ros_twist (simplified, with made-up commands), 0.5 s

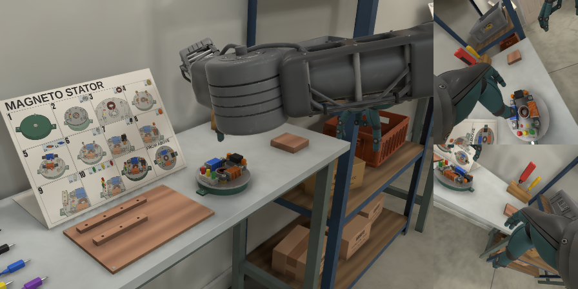R 384 -30 109, 0 0 -100, 100 0 0, 86, tips 15 -4 125, 24 97 125, 6 98 125, -10 40 66. L 580 234 138, 0 0 -100, -39 92 0, 40, tips 15 -9 125, 15 -84 125, 6 -44 74, -10 -40 66. Base. Camera -139 861 529, 70 -58 -41, -63 -77 1

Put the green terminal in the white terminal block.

finished: true
